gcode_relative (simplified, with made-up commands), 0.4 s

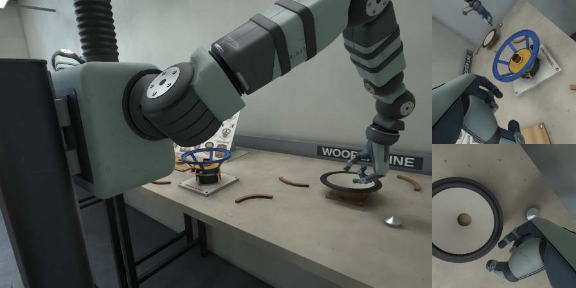R 507 -344 98, 5 79 -62, -3 -61 -79, 13, tips 12 21 104, 13 58 105, 5 37 62, -8 34 56. L 412 288 171, 1 0 -100, -34 94 0, 27, tips 13 -12 91, 13 -66 92, 5 -37 62, -9 -34 55. Base. Camera -172 -507 351, 70 67 -23, 68 -73 -7

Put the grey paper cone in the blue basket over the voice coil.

T1 G91 G1 X7.1 Y-37.5 Z-11.3 A4.4 B0.0 C-15.2 S13.4
T2 G91 G1 X0.0 Y-0.3 Z0.1 A0.0 B0.0 C0.0 S27.3
